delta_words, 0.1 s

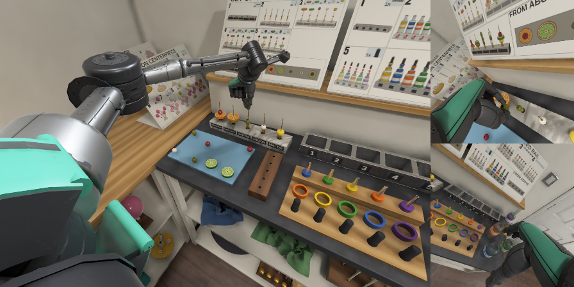R 383 233 88, 0 100 0, 65 0 76, 96, tips 15 -12 123, 21 106 124, 4 106 125, -13 107 122, -28 104 102. L 85 354 618, 7 100 2, 30 0 -96, 5, tips 15 -32 124, 16 -60 126, 7 -44 69, -10 -41 61, -22 -40 55. Base. Head 41 35. Camera 515, -6 66 75, 100 9 0

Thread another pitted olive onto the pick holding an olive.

R right 0 L right 3 down 2 away 6 tipaway 0 close 5t500495499i501504500m500500500r500501500l500500500 B500500500
